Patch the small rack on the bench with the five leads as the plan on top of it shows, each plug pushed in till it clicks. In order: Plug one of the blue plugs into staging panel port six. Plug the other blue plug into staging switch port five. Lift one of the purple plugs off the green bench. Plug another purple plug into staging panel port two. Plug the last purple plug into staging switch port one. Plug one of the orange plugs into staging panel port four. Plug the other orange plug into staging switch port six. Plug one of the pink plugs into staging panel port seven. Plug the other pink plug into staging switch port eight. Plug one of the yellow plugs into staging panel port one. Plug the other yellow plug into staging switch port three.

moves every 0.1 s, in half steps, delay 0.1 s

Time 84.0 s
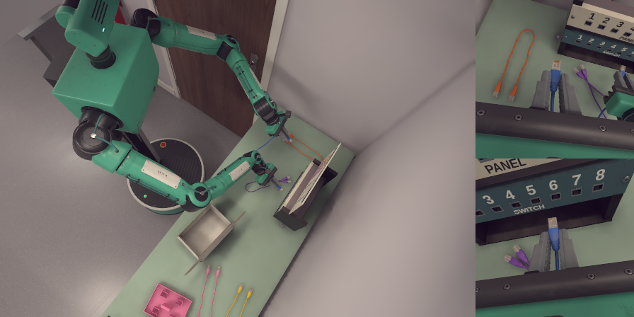C570 R566829333567555451441500419012e469754305 L573792386561571465450500413012e496756488

hold
hold
R498498500
R500498500500498500500
R510492501498490500500
R520486505496482501500
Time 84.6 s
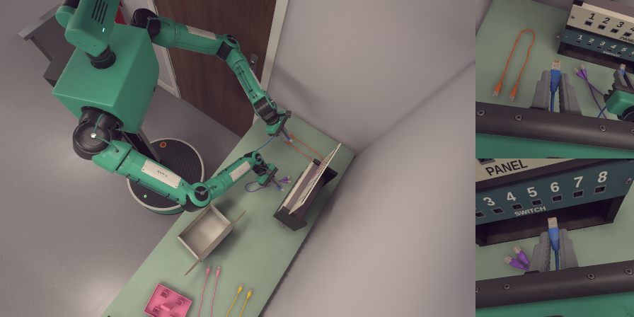C570 R568828334570555454445499416012e469753304 L573792386561571465450500413012e496756488

R523486507494478501500
R523488505494480501500
R521490497498488500500
R515494492500496500500
R509498491
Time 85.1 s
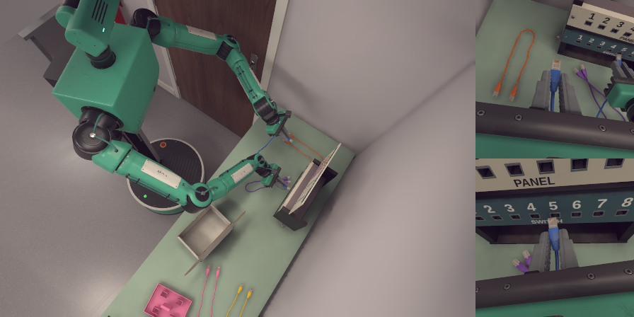C570 R574826334574554460455496411012e470750303 L573792386561571465450500413012e496756488

R505498497
R499502496
R497504495
R497504494
R495504491
